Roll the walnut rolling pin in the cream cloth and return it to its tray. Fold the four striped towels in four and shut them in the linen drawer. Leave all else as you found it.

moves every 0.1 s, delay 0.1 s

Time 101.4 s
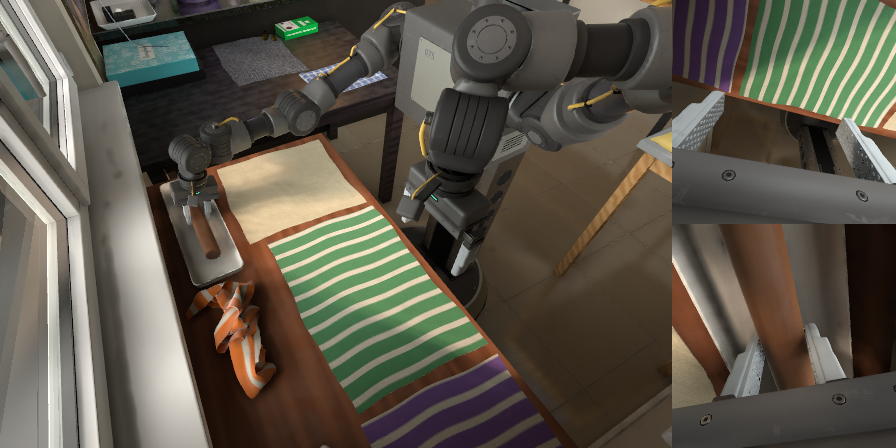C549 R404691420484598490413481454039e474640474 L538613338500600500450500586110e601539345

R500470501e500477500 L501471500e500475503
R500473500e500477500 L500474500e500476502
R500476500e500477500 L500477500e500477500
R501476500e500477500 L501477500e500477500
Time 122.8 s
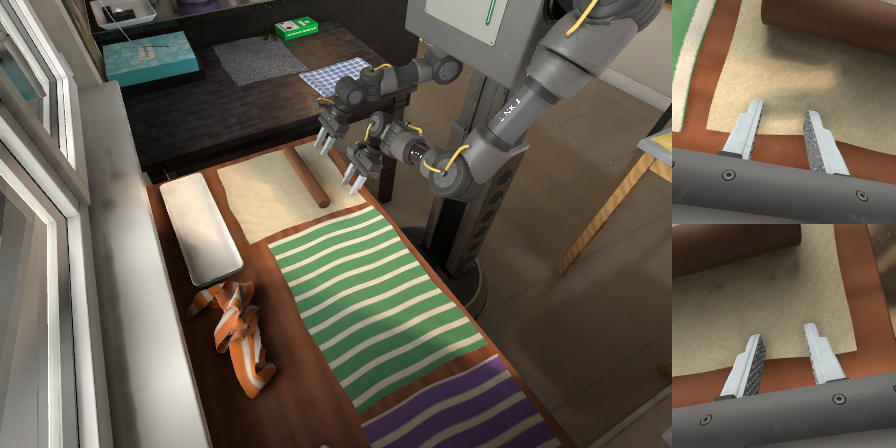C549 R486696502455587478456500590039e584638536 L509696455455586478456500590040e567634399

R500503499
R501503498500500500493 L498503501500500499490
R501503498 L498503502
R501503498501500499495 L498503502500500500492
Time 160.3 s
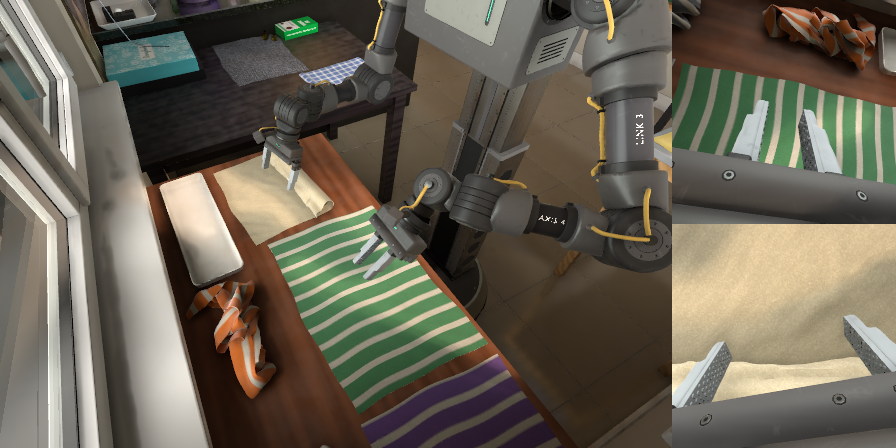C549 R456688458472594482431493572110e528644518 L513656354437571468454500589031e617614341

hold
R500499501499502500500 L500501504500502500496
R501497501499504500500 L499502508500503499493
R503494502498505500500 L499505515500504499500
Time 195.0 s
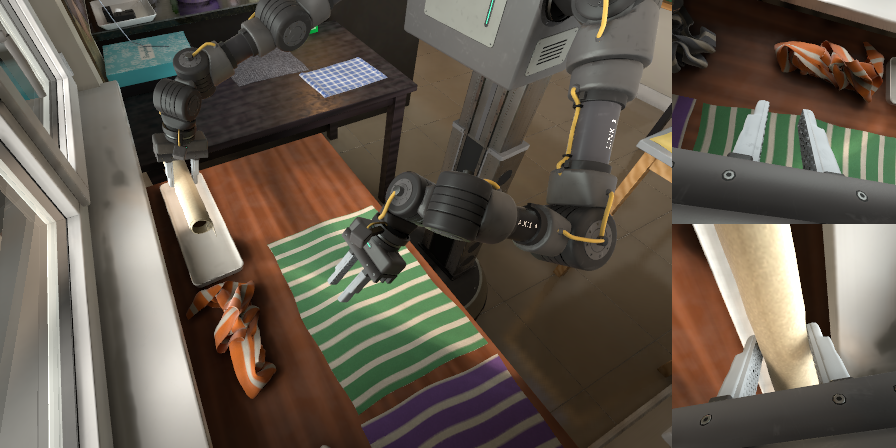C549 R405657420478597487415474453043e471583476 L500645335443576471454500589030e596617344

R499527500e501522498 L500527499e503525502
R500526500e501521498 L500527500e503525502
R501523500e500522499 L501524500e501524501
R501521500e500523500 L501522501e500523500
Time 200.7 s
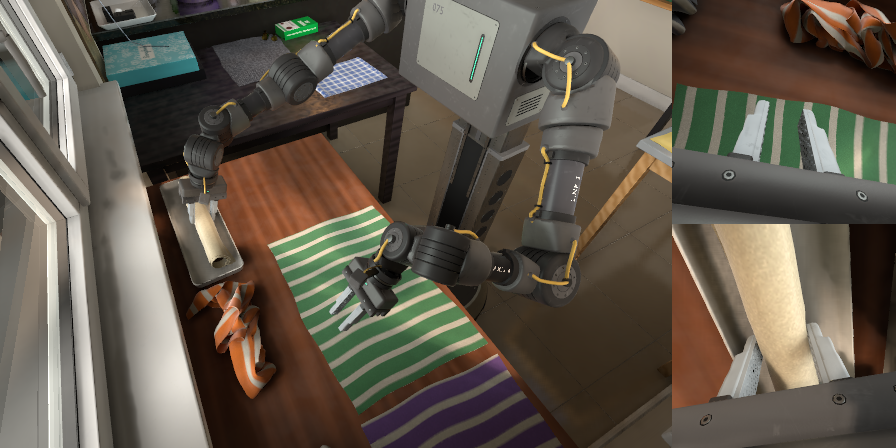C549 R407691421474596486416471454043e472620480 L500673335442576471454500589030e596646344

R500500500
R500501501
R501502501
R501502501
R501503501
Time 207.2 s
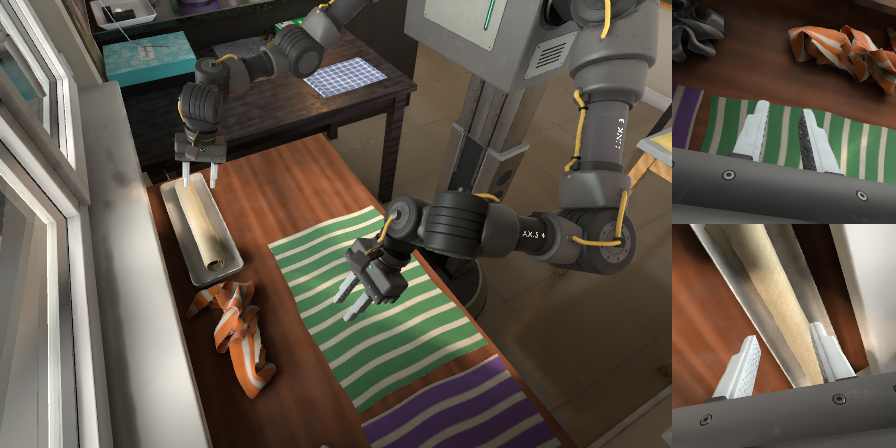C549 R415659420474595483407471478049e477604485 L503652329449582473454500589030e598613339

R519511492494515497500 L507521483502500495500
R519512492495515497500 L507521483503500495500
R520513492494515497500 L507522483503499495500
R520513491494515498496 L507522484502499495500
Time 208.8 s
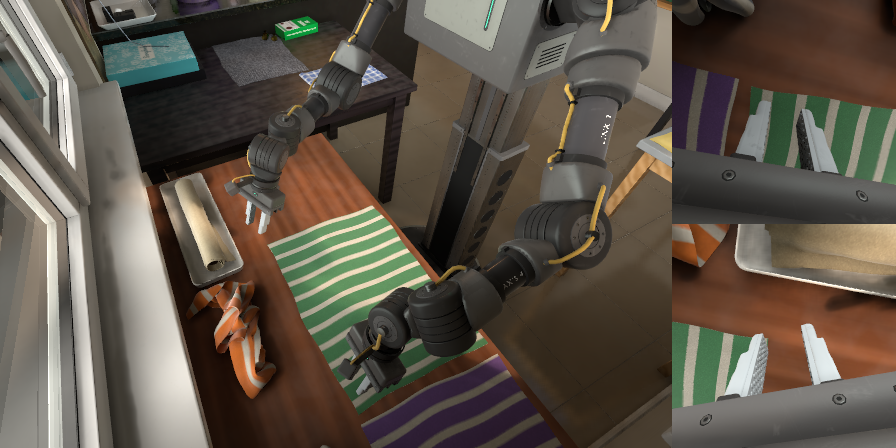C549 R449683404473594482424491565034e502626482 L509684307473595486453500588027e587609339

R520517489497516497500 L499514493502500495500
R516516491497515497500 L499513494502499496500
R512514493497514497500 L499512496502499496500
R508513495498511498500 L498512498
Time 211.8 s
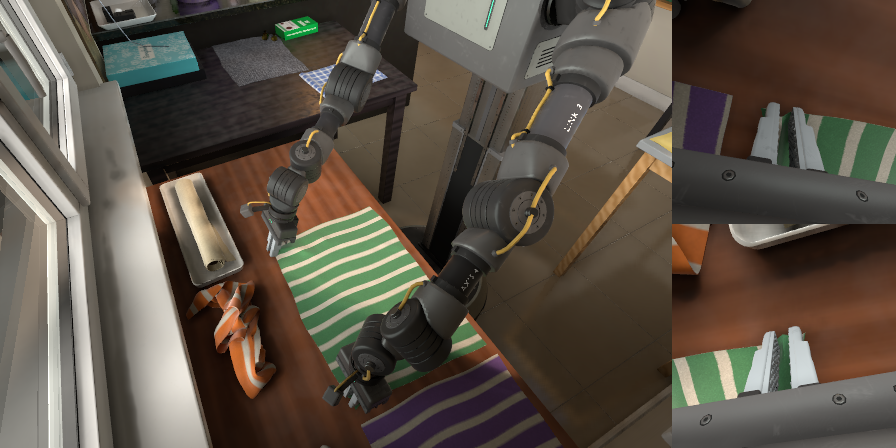C549 R457697396472595485453500588008e508621469 L507697305481598490452500588006e566603346

R501504499500500500497 L499504502501501500497
R501504499500500500500 L499504503
R501504499 L500504502500500500500
R501504499 L500504502
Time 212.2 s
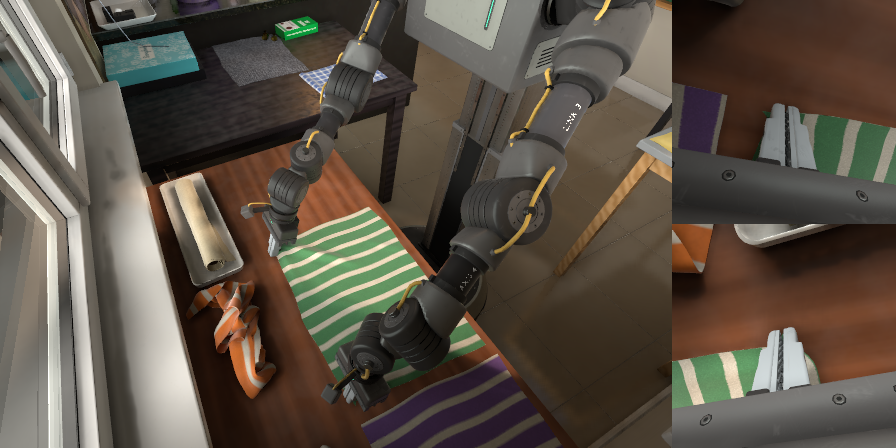C549 R458697395472595485453500588002e509620468 L506697306481598490453500588002e565603346

R501504498 L500504502
hold
hold
L500504501
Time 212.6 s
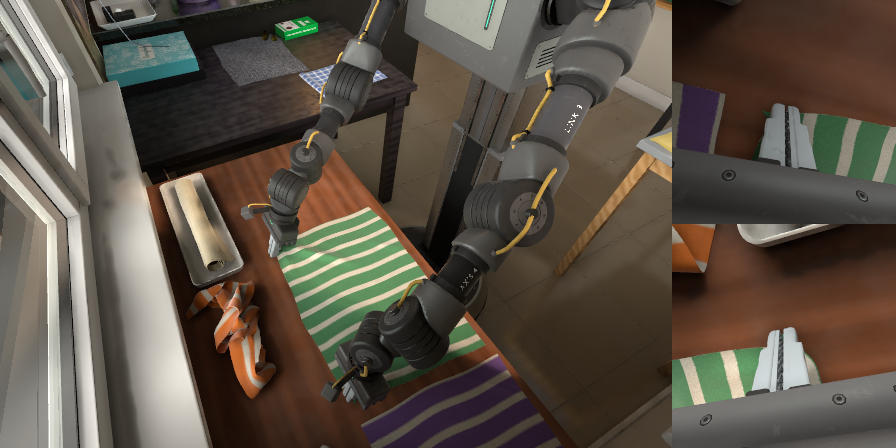C549 R458697395472595485453500588002e508619467 L506697306481598489453500588002e566604346

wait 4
R503499501500500501500 L502501502
R506495503 L505496503500500501500
R509489505499500502500 L510490505499500502500
R512484507499500502500 L514484506499500503500
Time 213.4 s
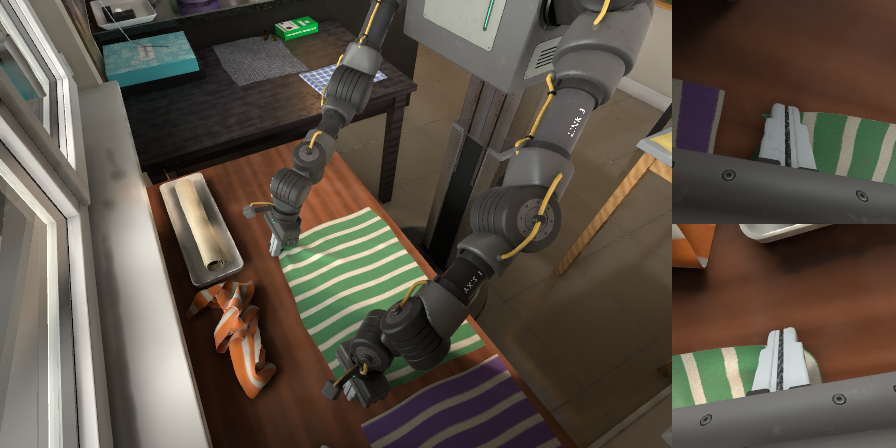C549 R459696395472595485453500588002e510622469 L507696307480597489453500588002e570606345

R516482508498500503500 L516481508499500503500
R516482508498500503500 L516481508499500503500
R515483508499500503500 L514482507499500503500
R513483507499500503500 L514483507498500504500
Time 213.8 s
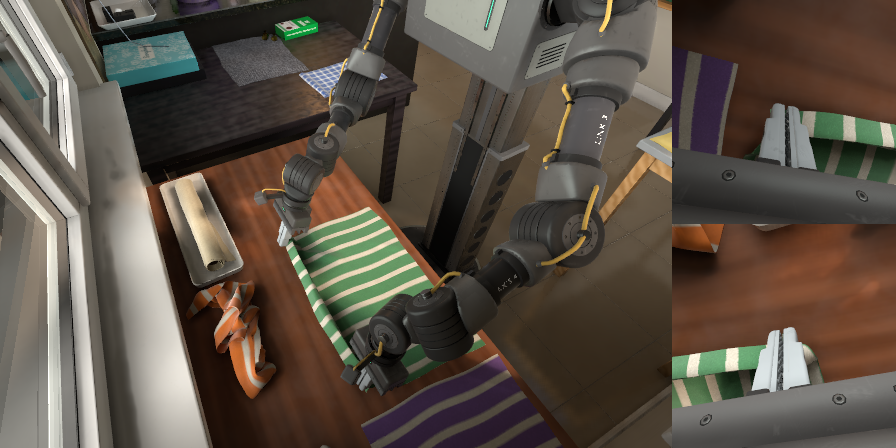C549 R465688398468593483453500588002e513629478 L513689310476596487452500588002e585610341

R515483507499500503500 L514483507498500504500
R516483508498500503500 L516483508498500504500
R517482508498500503500 L516481508498501504500
R516482508498500503500 L517482508498501504500
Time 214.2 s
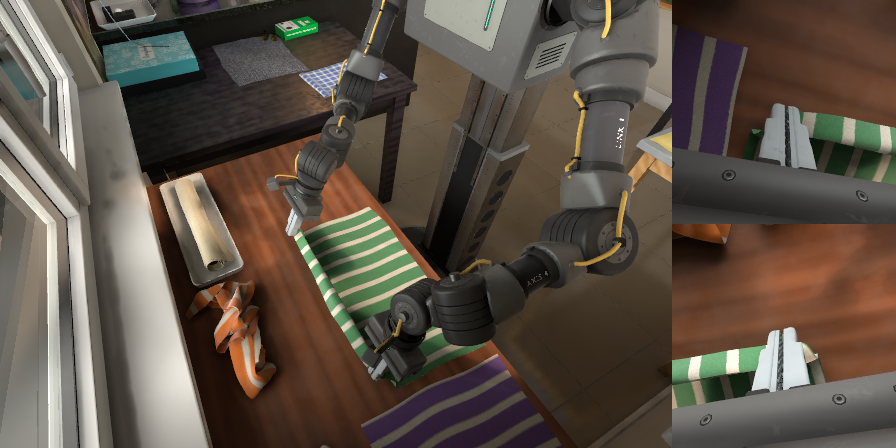C549 R471681401464591481453500588002e513634485 L519682313471594484452500588002e598612338

R516483508498500504500 L516483508499500504500
R516484508498500504500 L516484508499500504500
R516485508499500503500 L516484508498500504500
R515485508499500503500 L516485508498500504500e526493495
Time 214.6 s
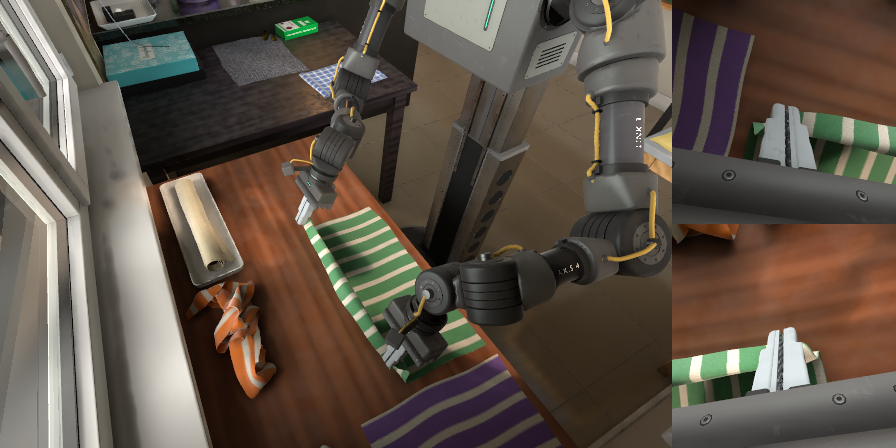C549 R478674404459588478453500588002e510635492 L526675316466592482453500588002e609612337

R515485508499500503500 L515485508498500504500e525492495
R515485507498500503500 L515484507498500504500e524493497
R516485507498500503500 L515485507498500504500
R516485507498500503500 L515486507499500504500
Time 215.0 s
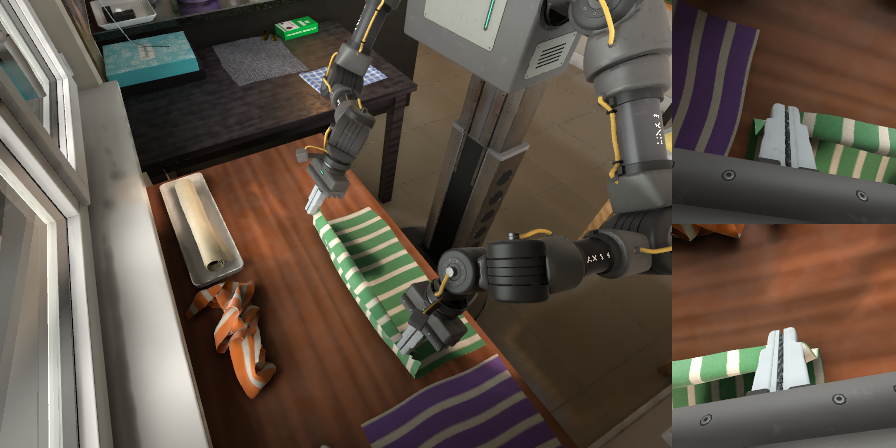C549 R484668407455586476453500588002e504634496 L532668319461590479453500588002e620609335

R515487508499500503500 L515488508499500504500
R515489508499500503500 L515489507498500504500
R515492508499500503500 L516492508498500503500
R515495507498500503500 L515494507498500504500
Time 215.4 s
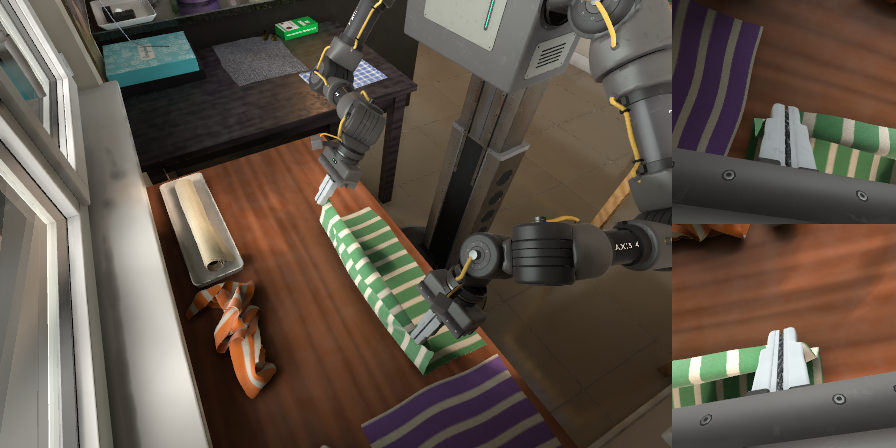C549 R491663411451583474453500588002e497630497 L538663322456587477452500588002e630607335

R515499507498500503500 L515499507498500504500
R514503507499500503500 L514502507498500504500
R515506507499500502500 L514505508498500503500
R515508507499500502500 L514508508498500504500
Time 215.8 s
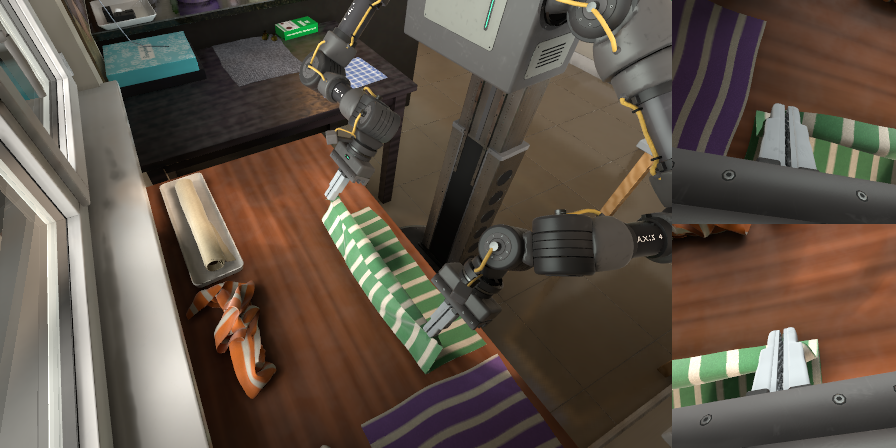C549 R496663413447580472453500588002e491626496 L544663325452584474452500588002e640604337

R515510507498500503500 L515511507498501504500
R514511507498500503500 L515512507498501504500
R514513507499500503500 L514512507498500504500
R514514507499500502500 L513513508498500504500
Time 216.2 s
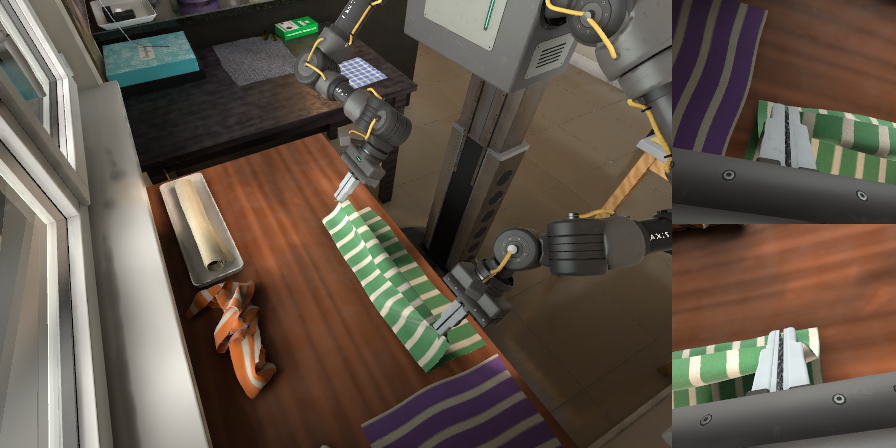C549 R502667416444577470453500588002e488622494 L550668327448581473453500588002e650604341

R513514507499500502500 L513513507498500503500
R513513507498500502500 L514513507498500503500
R514513507498500503500 L514513507498500504500
R515514508499500503500 L515514508498500504500
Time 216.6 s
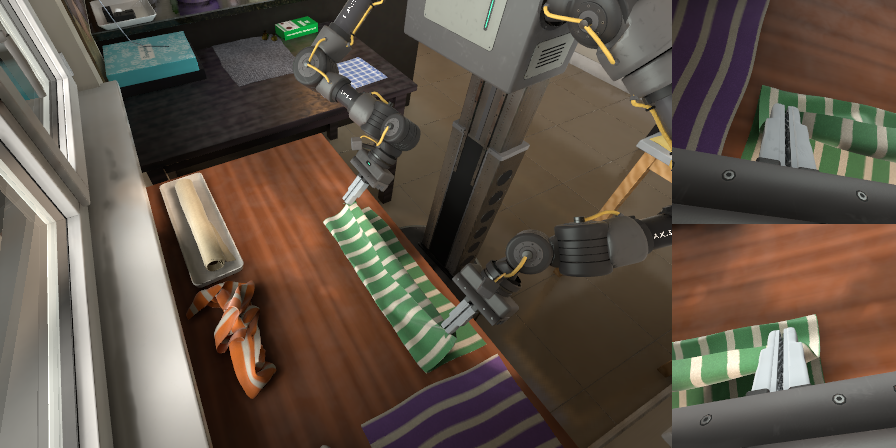C549 R508673419441575468453500588002e487620491 L555673330444577471453500588002e658606347

R516515508499500503500 L516516508498499504500
R517516508499500503500 L516516508498499504500
R516517508499499503500 L516517508498500504500
R515517508499500502500 L516516508498500504500
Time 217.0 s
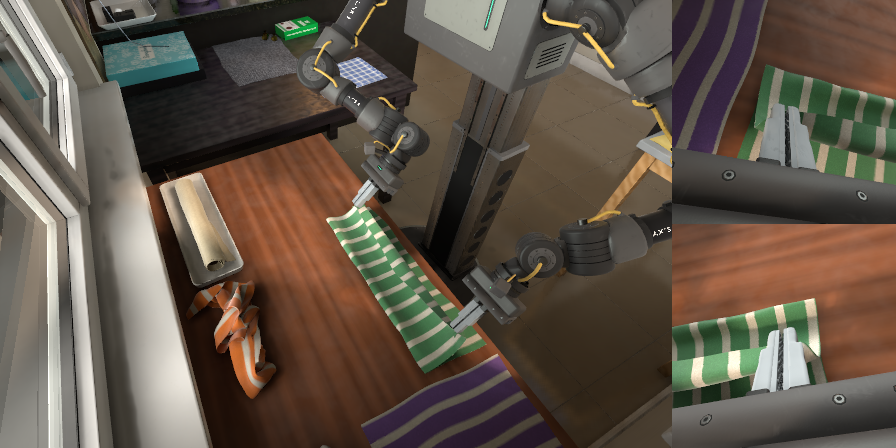C549 R514679422438571467453500588002e489618485 L562679333440574468453499588002e665608355

R514515507499500502500 L514515507498500503500
R513513506499500502500 L512513506498500503500
R509510504499500502500 L509510504498500503500
R506507503499500502500 L506507503
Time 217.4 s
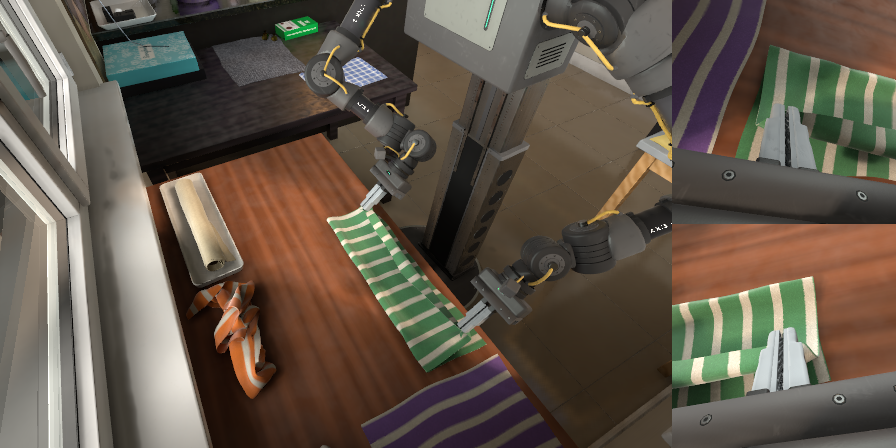C549 R520685425436568466453500588002e494619480 L567685336437570467453499588002e670611363

L503503502499500501500
R501501501 L501501501
hold
hold
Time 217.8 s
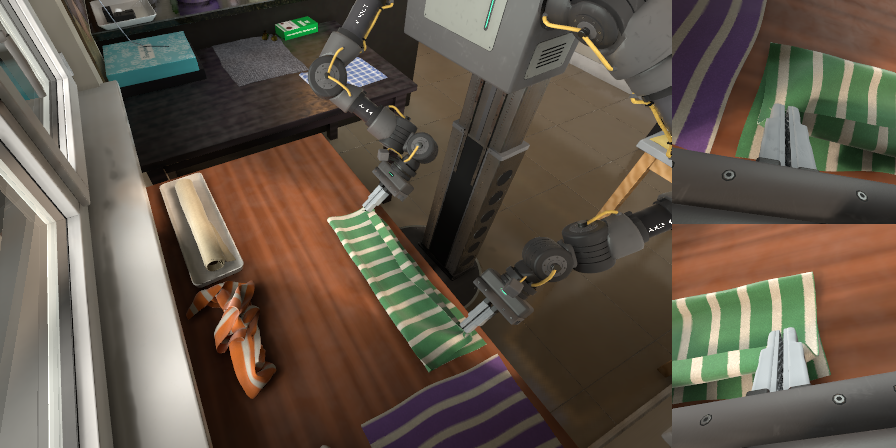C549 R521686425434567465453500588002e495619478 L568686337436569466453500588002e671612366

hold
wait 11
R501501501499500501500 L501501501499500501500
R502502501499500502500e502501498 L502503501498500503500
R503504502498500503500e505502497 L503505502498500504500
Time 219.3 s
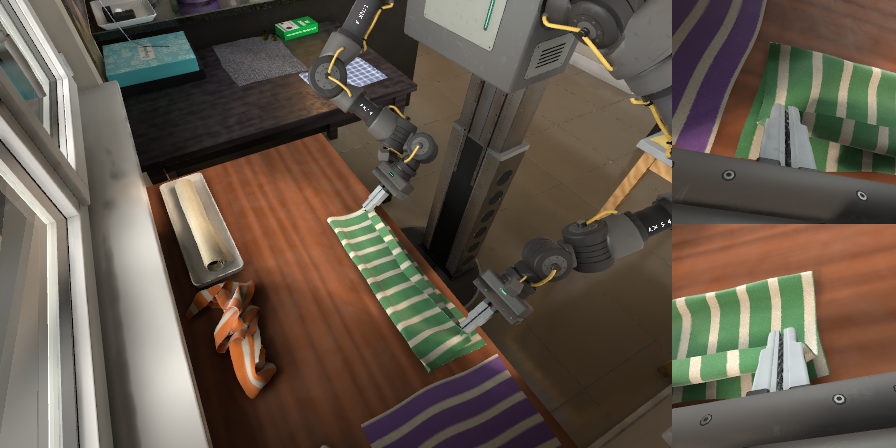C549 R521687425434566465453500588002e495619478 L568687337435568465453500588002e672612366

R504506502498500503500e507502496 L504506502498500505500
R505507503498500504500e509502494 L504506503498500505500
R505507503498500504500 L505507503497500505500
R505505503498500503500 L505505503497500504500
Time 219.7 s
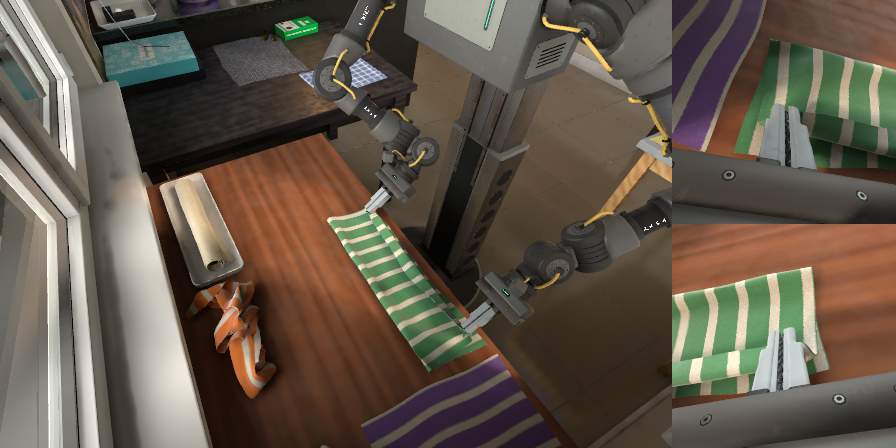C549 R522689426431562463453500588002e498620476 L570689338431562464453499588002e673614371

R504503502498500502507 L505504502498500503508
R502502503 L503501500
R500501503500500501516e499502504 L502501499500499501517
R498500505e497502506 L503500497
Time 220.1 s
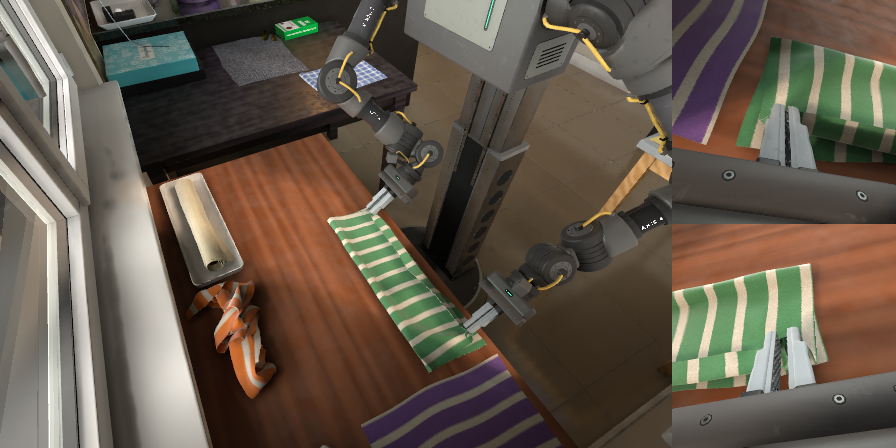C549 R524690427429559461453501588015e501620474 L572690338429559462453500588002e674615374

R498500506500500500510e496501506 L504500496500500500526
R498500506e496501504 L504499496
R500500504e498501504 L503500497500500500523
R502499503e500502503 L504500499
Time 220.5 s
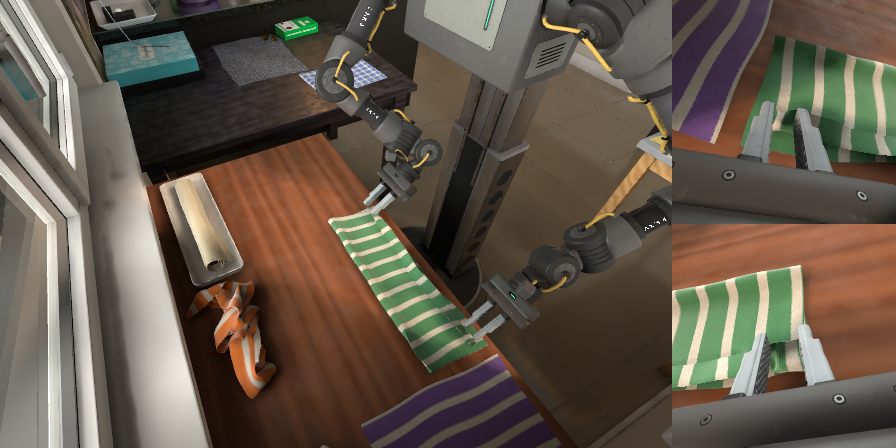C549 R523691429429559461453500588028e499621476 L573690337429559462453500588020e674614374

R505499504 L506499501
R507500506 L508499504
R510499506 L509498505
R511499506e506506503 L511499506
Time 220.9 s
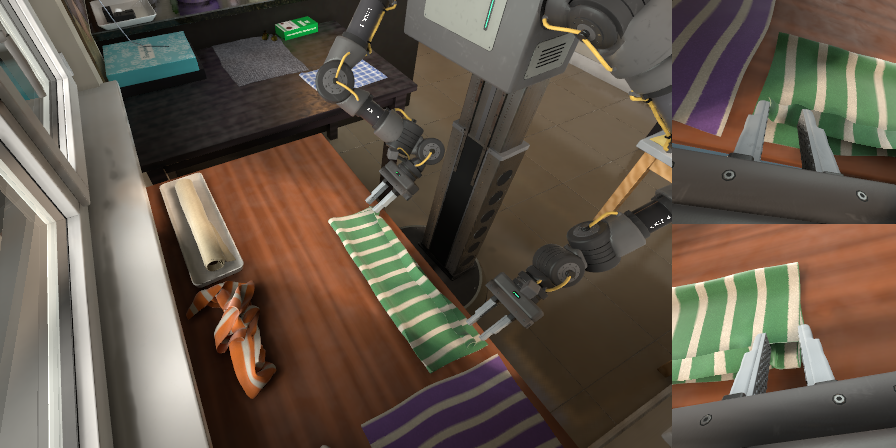C549 R525690431429559461453500588028e500621477 L575690337429559462452500588029e676613374

R511498506 L511499506
R509496506501500499500 L510497505500500499500
R509494505501500498500 L509494505501500498500e507489495
R509491505502500497500 L509490505501500497500
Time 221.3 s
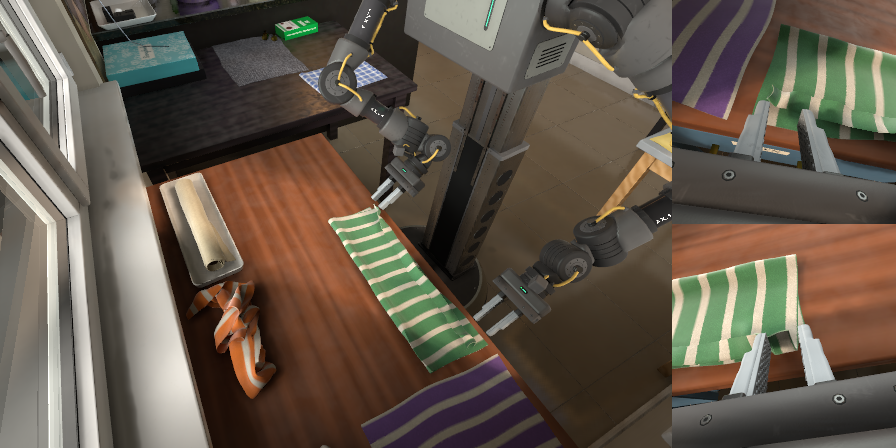C549 R529689433430560462452500588028e501623478 L580689339429559462452500588029e679611375

R509488505502500496500e498504509 L509488505502500496500
R509486505502500496500 L509486505502500496500
R507487505502500497500 L507486505502500496500
R506489503502500497500 L506489504502500497500
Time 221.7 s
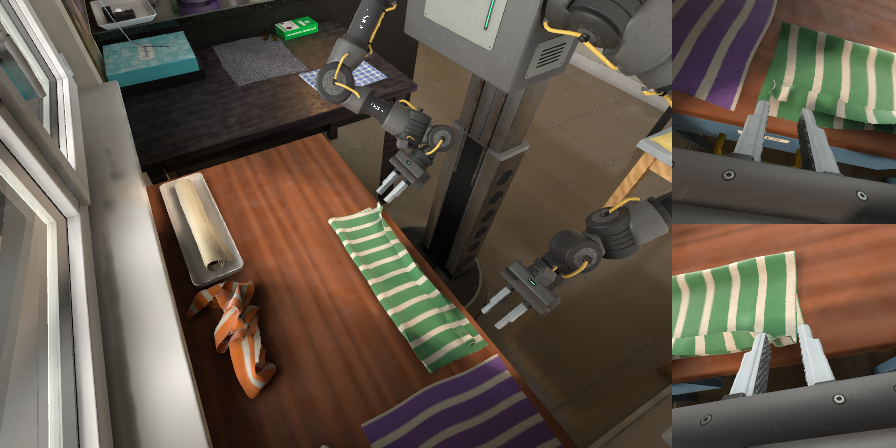C549 R533684435433565463452500588028e501624481 L584684341432564464453500588029e682604372

R504493502501501497500 L504493502502500498500
R502496501 L502496500
L500499501500500499500
hold
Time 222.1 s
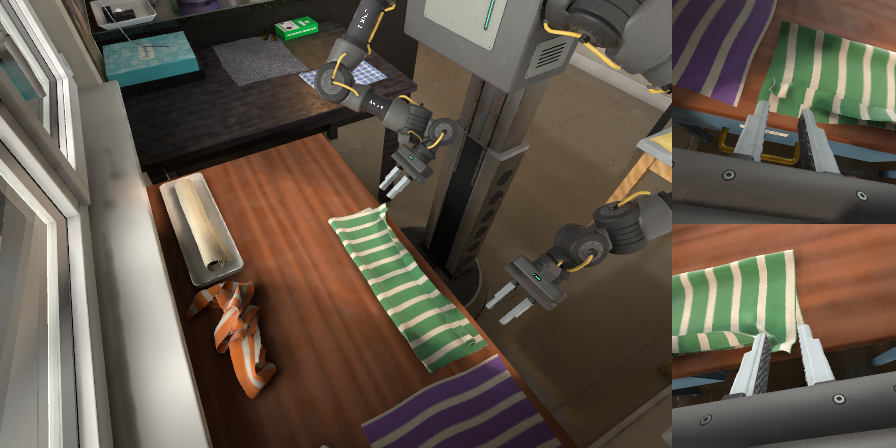C549 R534682436435567465453501588028e500625483 L585681342434567465453499588029e683600369

hold
hold
R500500500503497501500 L500500499499503498503
R500500500505494501500 L500500499498505496500
R501500501507493502500 L499500499497507494500
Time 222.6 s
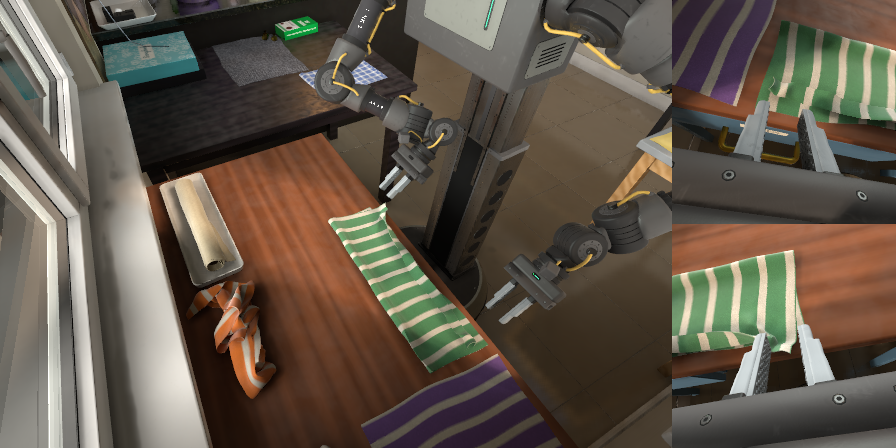C549 R534682436435567465452499588028e500625483 L585682342435567465453501589030e683600369

R501500501507492502500 L498500499497508493500
R501500501508491502500 L497499498497509492500
R501499501509490503500 L497499498496510492500
R502499501510490503500 L496499498496511491500
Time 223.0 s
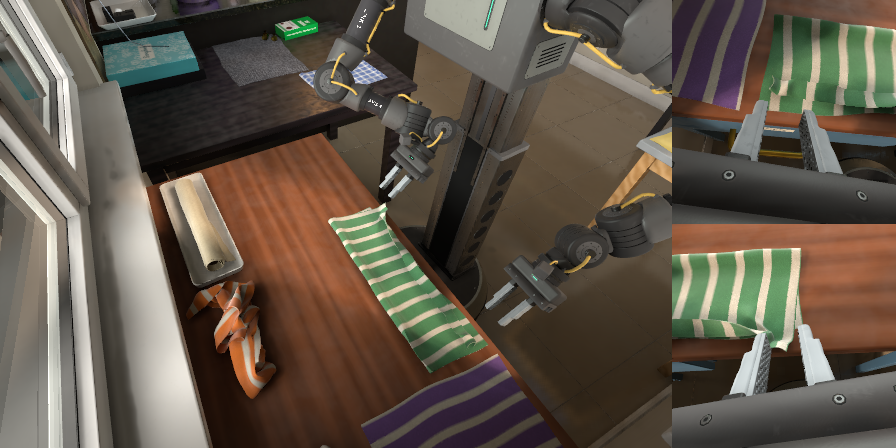C549 R535682436437569464443490581028e499626485 L584682342438572469464508593032e681596363

R502499500510490503500 L496500498496511490503
R502500501511489503500 L496500497495512490500
R502500501511488503500 L496500498495512490505
R503500501511488504500 L496500498496512490500
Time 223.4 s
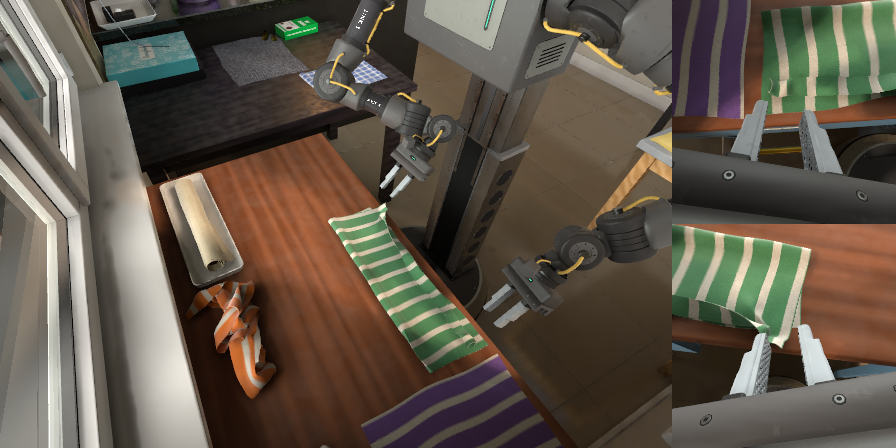C549 R536681436439571466432476570028e500628488 L583682341443578474480518596035e677593355

R502499501511488504497 L496500498496512489500
R502499501511488503500 L495500497495513489500
R502499500511488503500 L495499496495513490500
R502500500511488504500 L496499497496512490500
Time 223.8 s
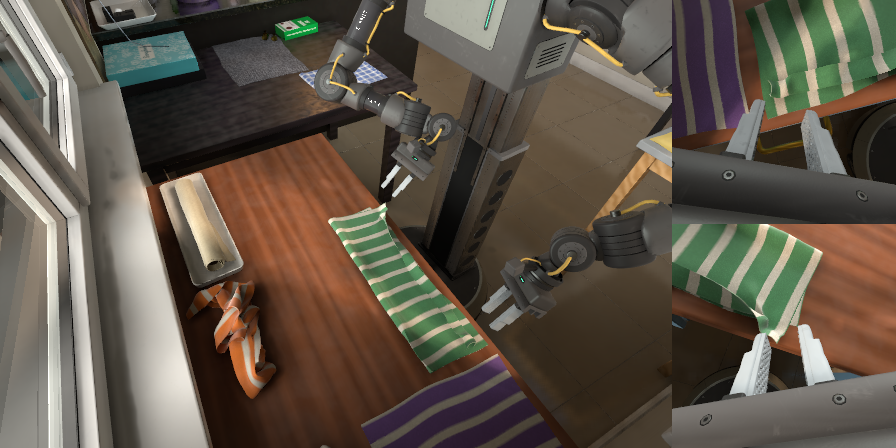C549 R537681437441574467423463552025e501630491 L581682340451584478500526597037e671590347

R501500501511488504500 L496499497496512490503
R501500501511489503500 L496500497495512490500
R501500500510489503500 L496500497495512490500
R501500499509489503500 L496500498497512491500
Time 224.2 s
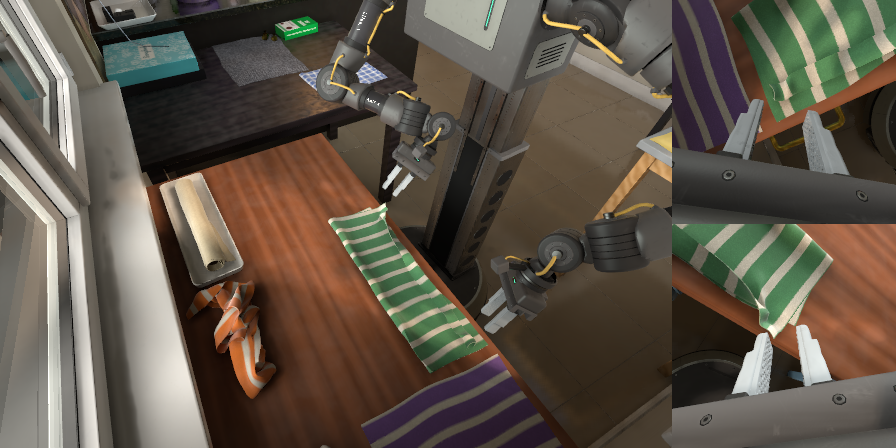C549 R537681437443576469418452532025e502632494 L579682338459589480521531593040e665590342

R500500499509488502500 L496500497499513492500
R500501499509488502500 L496502497500513492500
R500502499509488502500 L495503497500514492500
R501503499509488502500 L494503497500514492500
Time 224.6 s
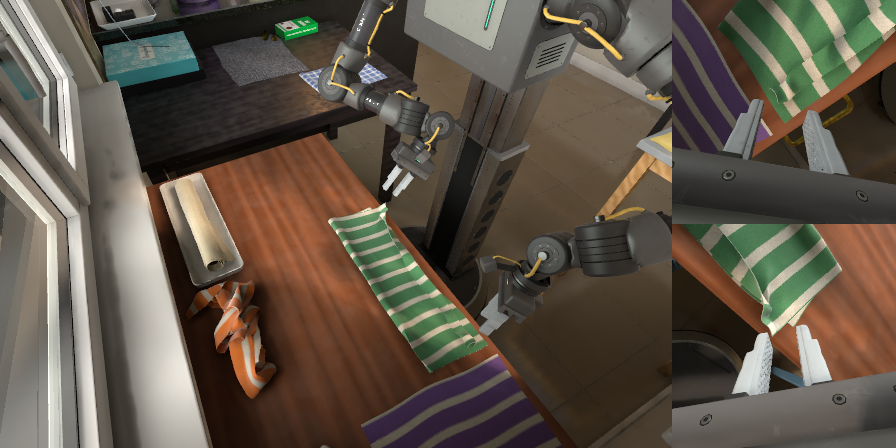C549 R537681436446578470416446512025e503633496 L578682337466593484540530587040e660591339

R500503499509488502500 L495503497500515492500
R501504499509487502500 L495504496500515492500
R501504499509488502500 L495505497500514492500
R500505499509489502500 L495505497500514492500
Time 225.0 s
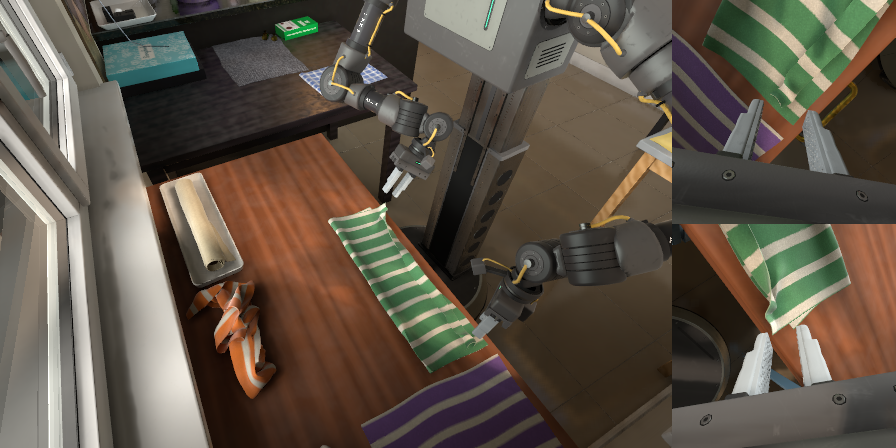C549 R538682436448581471418444490025e505635499 L576683336474596490560525576040e653595337

R499505499508489502500 L495505497500514492500
R500505499508489501500 L495506497500513492500
R500505499507490501500 L496506498500512493500
R500505500506492501500 L497506498500511494500
